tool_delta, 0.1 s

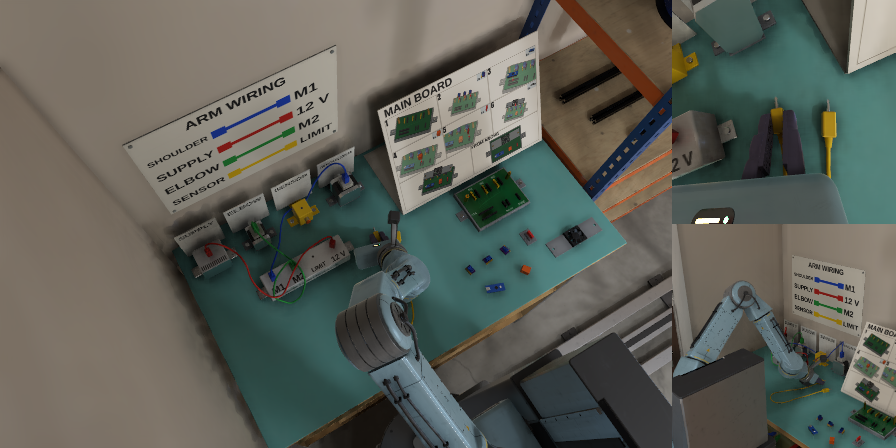R 89 1283 485, -22 65 73, 96 2 27, 12. Base. Camera 1306, -1 93 38, 100 1 0

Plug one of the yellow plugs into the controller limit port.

R519493477500498518488 B500500500
